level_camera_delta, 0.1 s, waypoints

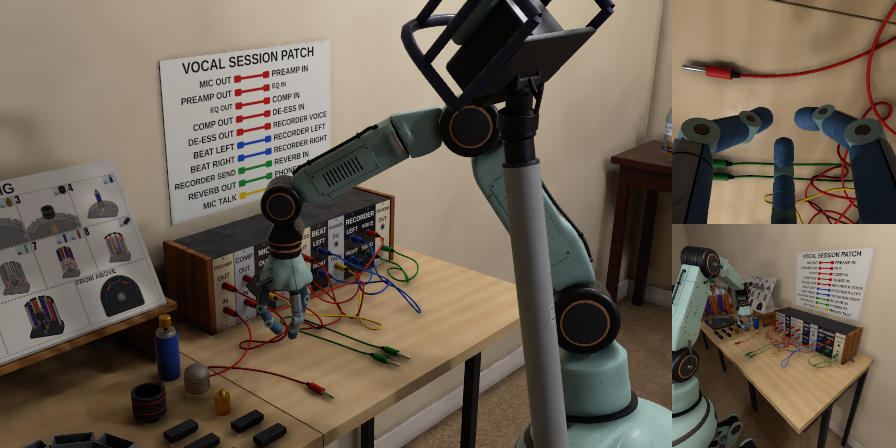R -92 681 1340, 1 100 1, -42 -1 91, 22, tips 0 -19 147, 16 9 146, -16 9 147. Base. Camera 782, 0 33 94, 100 0 0

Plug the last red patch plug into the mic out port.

R522541459500583501499t500501500i500500500m501500500 B500500500
